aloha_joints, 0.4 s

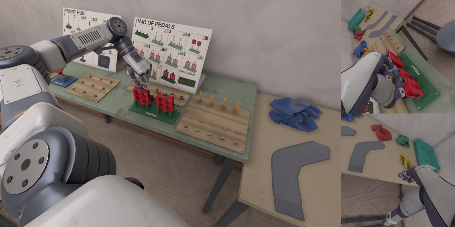R joints 62 101 -42 120 -89 71 -156, 425 -441 254, 0 0 -100, 100 0 0, 96, tips 15 -12 123, 21 106 124, 4 106 125, -13 107 122, -28 104 102. L joints 113 92 -114 78 126 -89 -91, 396 557 116, 1 0 -100, -24 97 0, 1, tips 18 -35 106, 19 -59 109, 7 -45 63, -11 -43 56, -22 -42 51. Torso joints 678. Base. Head 47 46. Camera 104 59 535, 47 51 -72, 74 -68 0
[1.980, 1.605, -1.997, 1.358, 2.206, -1.553, -1.591, 0.01, 0.018, -0.035, 0.106, 0.019, -0.059, 0.109, 0.007, -0.045, 0.063, -0.011, -0.043, 0.056, -0.022, -0.042, 0.051, 1.085, 1.761, -0.727, 2.101, -1.561, 1.243, -2.719, 1.00, 0.015, -0.012, 0.123, 0.021, 0.106, 0.124, 0.004, 0.106, 0.125, -0.013, 0.107, 0.122, -0.028, 0.104, 0.102, 0.678, 0.000, 0.000, 0.000, 0.828, 0.800]

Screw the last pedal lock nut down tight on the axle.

[1.928, 1.349, -2.080, 1.193, 2.151, -1.919, -2.342, 0.00, 0.022, -0.064, 0.082, 0.026, -0.028, 0.082, 0.007, -0.045, 0.063, -0.010, -0.043, 0.056, -0.022, -0.042, 0.051, 1.086, 1.756, -0.721, 2.099, -1.561, 1.251, -2.718, 1.00, 0.015, -0.012, 0.123, 0.021, 0.106, 0.124, 0.004, 0.106, 0.125, -0.013, 0.107, 0.122, -0.028, 0.104, 0.102, 0.677, 0.000, 0.000, 0.000, 0.827, 0.800]
